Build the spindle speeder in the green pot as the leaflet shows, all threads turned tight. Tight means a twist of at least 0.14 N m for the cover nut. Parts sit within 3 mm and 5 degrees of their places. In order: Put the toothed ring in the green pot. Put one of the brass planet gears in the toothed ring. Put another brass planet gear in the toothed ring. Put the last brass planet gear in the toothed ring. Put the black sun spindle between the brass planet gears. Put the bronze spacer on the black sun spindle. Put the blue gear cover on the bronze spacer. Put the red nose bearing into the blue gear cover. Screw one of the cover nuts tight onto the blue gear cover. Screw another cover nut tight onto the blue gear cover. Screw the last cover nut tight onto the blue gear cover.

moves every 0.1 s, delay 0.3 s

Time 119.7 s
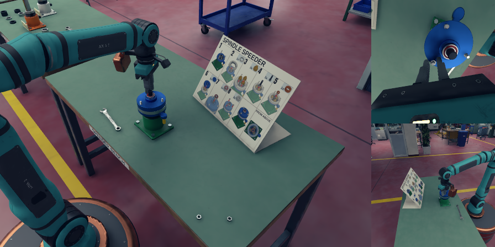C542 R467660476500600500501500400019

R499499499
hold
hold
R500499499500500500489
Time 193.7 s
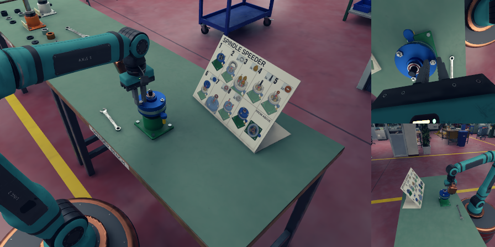C542 R460660457500600500438500422019

R499499499500452500500
R500499499500474500500
hold
hold
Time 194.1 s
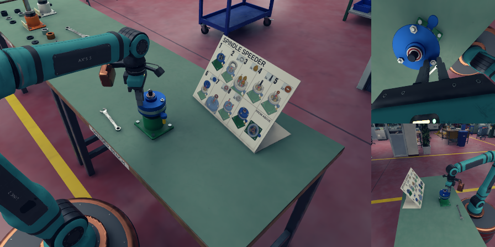C542 R460660457500600500518500402019

R499499500
R499499500500500500489
hold
hold
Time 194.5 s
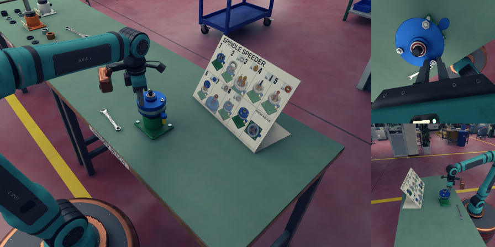C542 R461660457500600500527500404019

hold
hold
R499499499500515500500
R499499499500537500500
R499499499500557500500
